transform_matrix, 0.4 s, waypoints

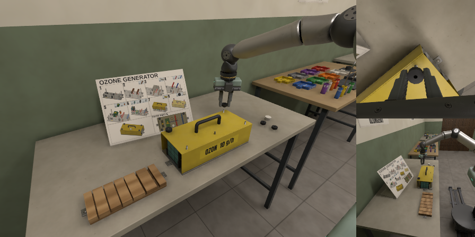R 666 -104 145, 0 0 -100, -57 -82 0, 27. Base. Camera 129 468 511, 74 -44 -51, -52 -85 -1
matrix: 0.824 -0.567 -0.004 0.666 -0.567 -0.824 -0.001 -0.104 -0.003 0.003 -1.000 0.145; gripper: 0.027
base: 0.000 0.000 0.000

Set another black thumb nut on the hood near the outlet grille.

matrix: 0.823 -0.567 -0.002 0.666 -0.567 -0.823 -0.001 -0.105 -0.001 0.002 -1.000 0.130; gripper: 0.001
